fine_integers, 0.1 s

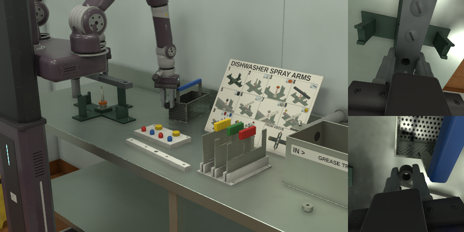R 408 -204 862, 0 0 -100, 49 -87 0, 25. L 303 109 946, 0 0 -100, -100 0 0, 38. Base. Camera -941 -1704 1494, 64 70 -32, 73 -68 -2
40843,-20418,86189,30332,8009,37,2467,30288,10919,94573,22160,-22233,52,3780,0,0,0

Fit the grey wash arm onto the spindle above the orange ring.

40814,-20421,86206,30328,8008,39,1471,30370,10894,93807,22155,-22240,70,2761,-4,-9,-2
